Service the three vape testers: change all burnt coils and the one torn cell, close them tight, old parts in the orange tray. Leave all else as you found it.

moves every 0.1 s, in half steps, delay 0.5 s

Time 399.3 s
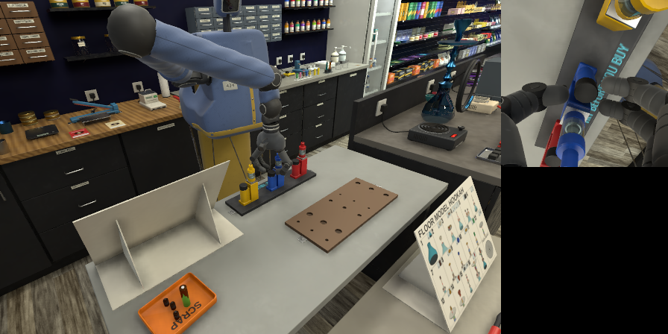C530 R516637488500600500415500553036t500470658i515529660m485529660e428505445

R502466502t500490509i500516515m500516516
R503446504t500483517i500518517m500518517
R501432504m500512513
R501412504e472444523
R500398502e466434528
R502388502e465432533
R502388502t500499500
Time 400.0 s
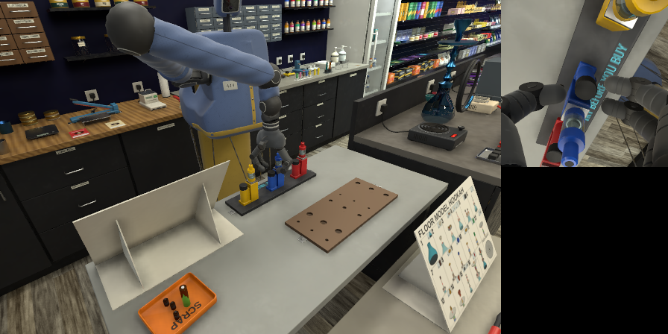C530 R516631488500600500415500553061t500460667i515543673m485543673e426501446

R503392504
R503402504
R502424502e479458528
R502448502e485456529
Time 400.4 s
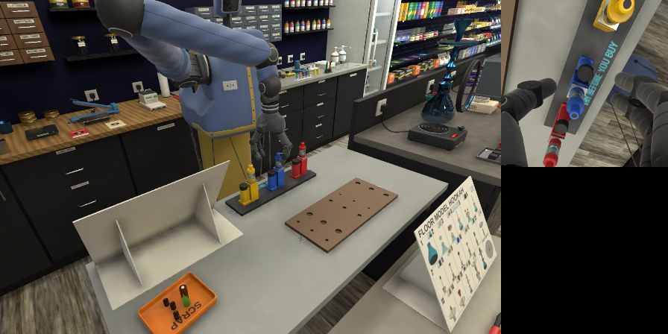C530 R516613488501600500415501553074t500452676i515548678m485548678e420487453

R500474502e493470519
R503490504e497492505
hold
hold
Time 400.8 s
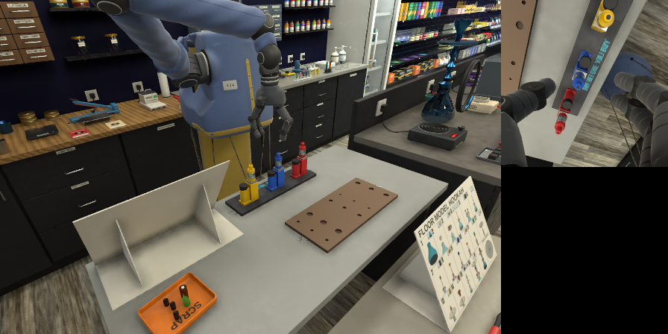C530 R516591488501600500415501553075t500451677i515548678m485548678e414476459

hold
hold
hold
hold
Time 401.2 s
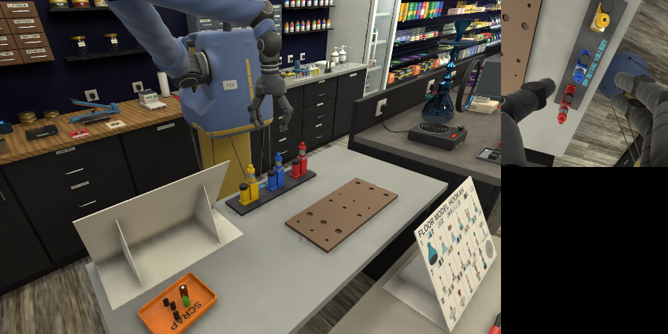C530 R516587488500600500415500553075t500451677i515548678m485548678e414472462

hold
hold
hold
hold
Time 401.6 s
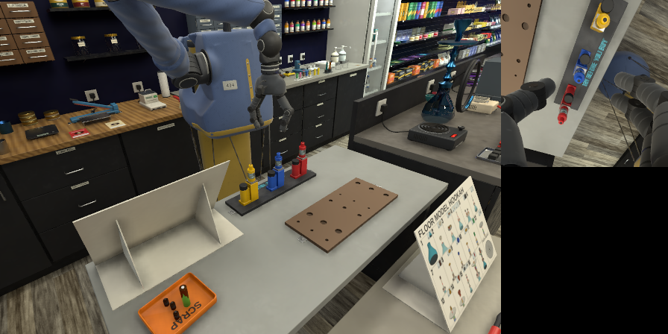C530 R516587488500600500415500553075t500451677i515548678m485548678e414471462

hold
hold
hold
hold
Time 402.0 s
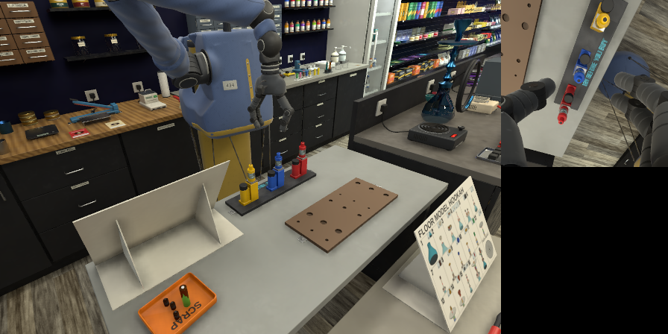C530 R516587488500600500415500553075t500451677i515548678m485548678e414472462

hold
hold
hold
hold
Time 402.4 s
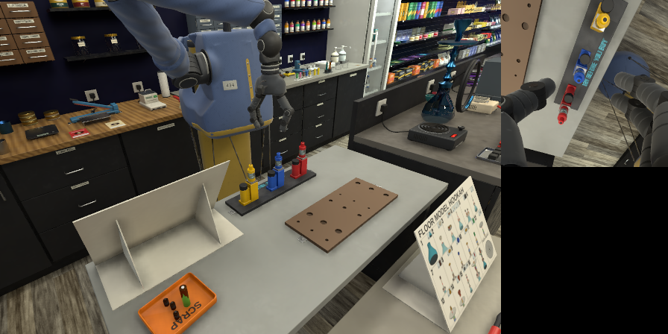C530 R516587488500600500415500553075t500451677i515548678m485548678e414472462

done
